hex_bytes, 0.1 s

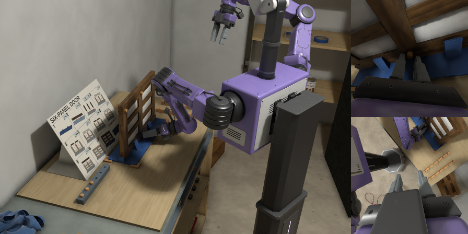R 206 579 1730, -25 94 -23, -69 0 72, 40. L -108 1026 1634, -92 38 12, 31 50 81, 24. Base. Camera 1924, 1 49 87, 100 -3 0

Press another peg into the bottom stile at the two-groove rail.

8008008008008008009347F97FE7F47D37B8805BF3800800800
